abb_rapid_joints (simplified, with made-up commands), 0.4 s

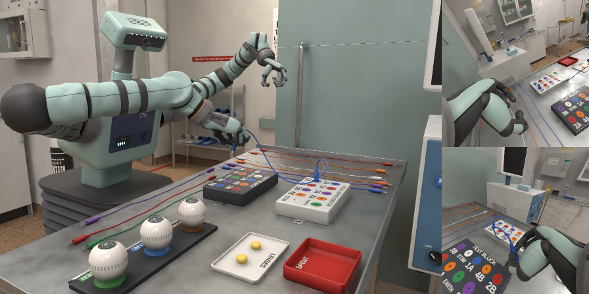R joints 98 71 -67 114 -113 56 -119, 543 -63 1014, -9 56 -82, 99 17 1, 1, tips 16 30 90, 15 50 91, 5 38 52. L joints 86 106 -39 109 137 -82 68, 483 299 1141, 0 -43 -90, -100 0 0, 12, tips 14 -22 90, 14 -56 92, 5 -37 62. Torso joints 156. Base. Camera 951 -789 1194, -51 83 -21, 85 52 0
T_ROB_R: MoveAbsJ [98.2,70.8,-66.8,114.3,-113.0,55.6,-119.0], v10, fine, tool0;
T_ROB_R: g_MoveTo 1.1;
T_ROB_R: Set_thumb [16.3,30.3,90.3];
T_ROB_R: Set_index [15.2,49.7,91.0];
T_ROB_R: Set_middle [5.2,38.4,52.4];
T_ROB_L: MoveAbsJ [86.0,105.7,-38.6,109.4,137.2,-81.8,67.8], v10, fine, tool0;
T_ROB_L: g_MoveTo 11.6;
T_ROB_L: Set_thumb [14.2,-22.3,90.0];
T_ROB_L: Set_index [14.4,-56.1,91.7];
T_ROB_L: Set_middle [5.2,-36.7,62.1];
Set_torso [156.1];
Set_base [0.0,0.0,0.0];

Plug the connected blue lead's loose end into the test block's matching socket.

T_ROB_R: MoveAbsJ [83.1,73.1,-59.9,120.1,-109.7,37.2,-108.4], v200, fine, tool0;
T_ROB_R: g_MoveTo 0.1;
T_ROB_R: Set_thumb [18.1,48.0,79.0];
T_ROB_R: Set_index [19.3,33.6,80.7];
T_ROB_R: Set_middle [5.2,37.6,53.1];
T_ROB_L: MoveAbsJ [86.0,105.7,-38.6,109.4,137.1,-81.9,67.8], v10, fine, tool0;
T_ROB_L: Set_thumb [14.2,-21.8,90.0];
T_ROB_L: Set_index [13.9,-55.9,91.6];
T_ROB_L: Set_middle [5.2,-36.8,61.6];
